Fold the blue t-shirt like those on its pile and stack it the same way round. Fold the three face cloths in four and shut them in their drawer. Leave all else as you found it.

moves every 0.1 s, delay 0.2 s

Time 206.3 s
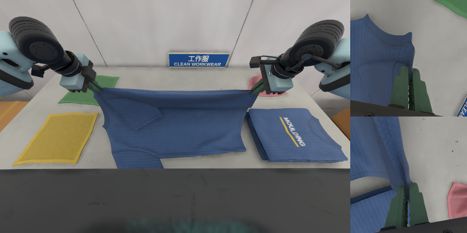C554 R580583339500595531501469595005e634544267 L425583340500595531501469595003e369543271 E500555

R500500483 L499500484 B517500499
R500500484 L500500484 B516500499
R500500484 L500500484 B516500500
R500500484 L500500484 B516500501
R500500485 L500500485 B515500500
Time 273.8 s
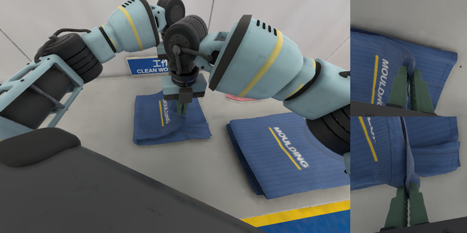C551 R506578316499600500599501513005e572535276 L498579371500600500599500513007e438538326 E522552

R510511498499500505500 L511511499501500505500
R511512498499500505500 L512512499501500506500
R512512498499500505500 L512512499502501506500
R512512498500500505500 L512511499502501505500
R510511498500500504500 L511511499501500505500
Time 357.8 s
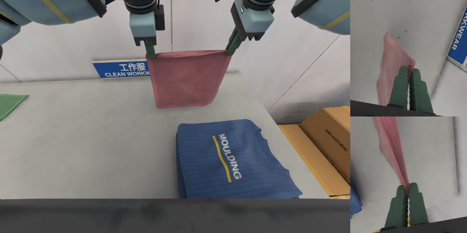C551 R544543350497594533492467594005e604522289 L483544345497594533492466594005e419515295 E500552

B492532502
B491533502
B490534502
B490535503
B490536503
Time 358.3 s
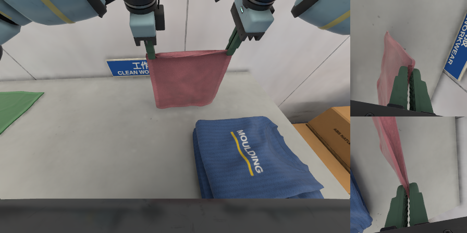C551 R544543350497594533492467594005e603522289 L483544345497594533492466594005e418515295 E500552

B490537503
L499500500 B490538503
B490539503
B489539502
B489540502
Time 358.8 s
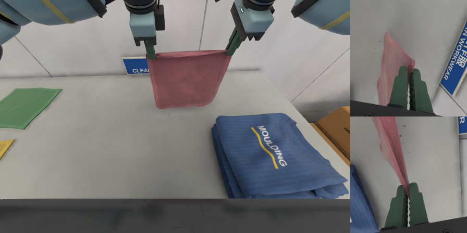C551 R544543350497594533492467594005e605522289 L483544345497594534492466594005e420515296 E500552

B489540503
B489541503
B489541503
B489541503
B488541503
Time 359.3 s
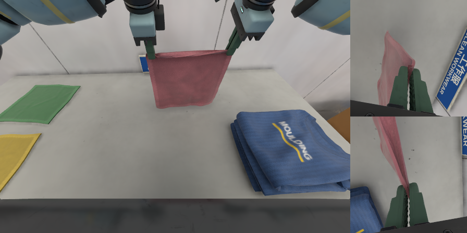C551 R544543350497594533492467594005e605522289 L483544345497594534492466594005e420515296 E500552

B488541503
B489540503
B489540503
B489540503
R501500500501500500500 B489539503
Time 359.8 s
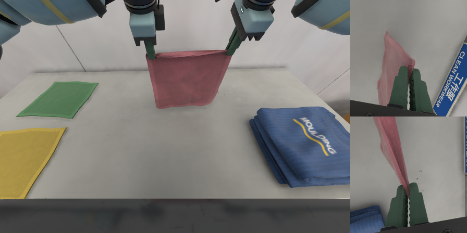C551 R544543350497594533492466594005e605522289 L483544345497594534492466594005e420515296 E500552

B490539503
B490538502
B490537502
B490536503
B490535503
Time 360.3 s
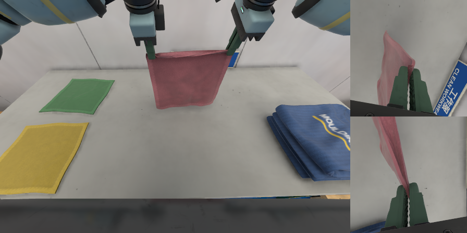C551 R544543350497594534492466594005e603523289 L483544345497594534492466594005e418515295 E500552

B490534502
B491533502
B492532502
B492531503
B492530502
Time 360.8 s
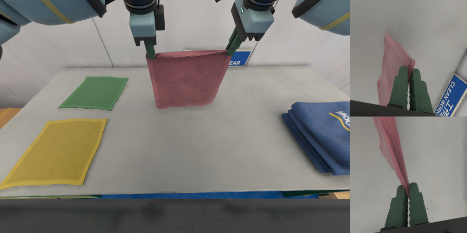C551 R544543350497594534492466594005e605523289 L483544345497594534492466594005e420515296 E500552

B492528502
B493526502
B493524502
B494523501
B494521501
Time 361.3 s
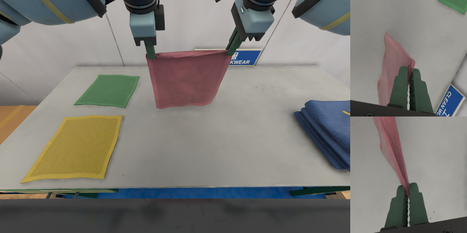C551 R544543350497594534492466594005e604523289 L483544345497594534492466594005e419515296 E500552

B495519502
B495517502
B496516501
B496514501
B497512501
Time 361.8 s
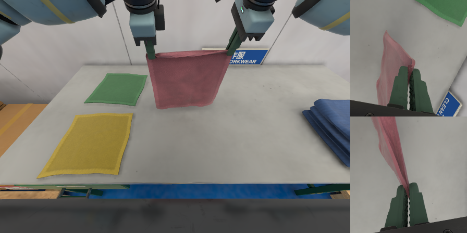C551 R544543350497594534492466594005e604523289 L483544345497594534492466594005e419515295 E500552

B497510501
R501500500 B498508500
B498505500
B499503500
hold
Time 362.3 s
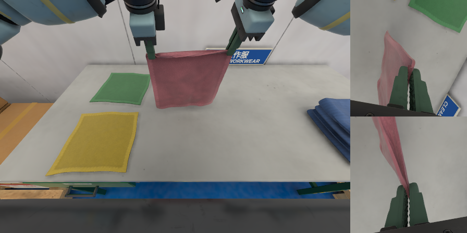C551 R544543350497594534492466594005e603523289 L483544345497594534492466594005e418515295 E500552

hold
R500500500500500500500
R500500500 L500500500
hold
hold
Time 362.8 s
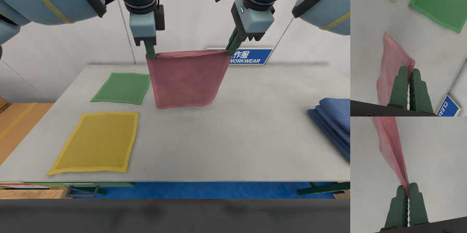C551 R544543350497594534492466594005e603522289 L483544345497594534492466594005e418515295 E500552

hold
hold
hold
hold
hold
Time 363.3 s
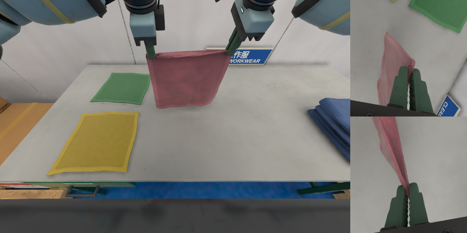C551 R544543350497594534492466594005e603523289 L483544345497594534492466594005e418515295 E500552

hold
hold
R499500490 L498500490
R497500478499501500500 L496500479499500500500
R495500467e510496493 L493500470e484496494
R493500462499501500500e512489490 L492500465498500500500e481488489
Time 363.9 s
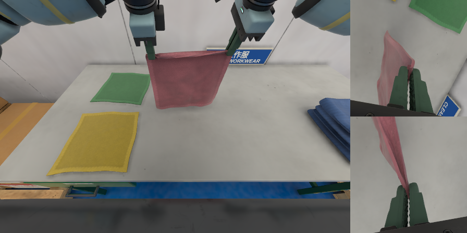C551 R543543347497594534492466594005e604523288 L483544342497594534492466594005e416515294 E500552

R492500457498501500500e511489490 L491501460498501500500e480488488
R492500455e509487490 L491501459497501500500e482493490
R492501457498501500500e508484489 L491501461
R493501460497501500500e505488492 L491501463497500501500
R493501463497501499500e502492496 L492501465497501501500e487495492
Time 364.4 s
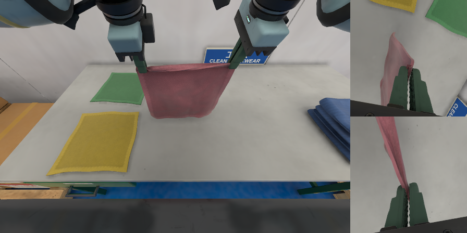C551 R539543328497595532494468595005e609518284 L479544324498595531494469595005e407512290 E500552

R493501466497501499500e500494498 L492502469497501500500e487488488
R493502468497501500500e499494498 L492502472e488488488
R494502471498501500500 L493502473497501500500
R495501474498501500500 L494502476
R495502477497501500500 L494502479497501500500
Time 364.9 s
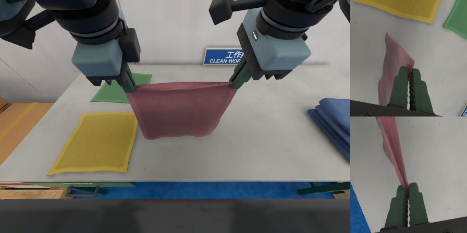C551 R535544308498596527495473596005e610513281 L475545307499596528495472596005e400508285 E500552

R495503479497501500500 L494502482
R495503481498502499500 L494502484497500501500
R496502484498502499500 L495503485497501501500
R497502486497501500500 L496503487
R497503488497501500500 L496503490498501500500
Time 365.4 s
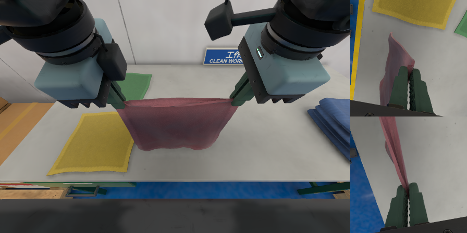C551 R532545296499597524497476597005e609511281 L472546295499597524497476597005e396508283 E500552

R497504490 L497503492497501500500
R498504492498501500500 L497504493497501500500
R499504494497501500500 L498504494497501500500
R499504496497501500500 L499504496
R500505498498501499500 L499505499498501501500
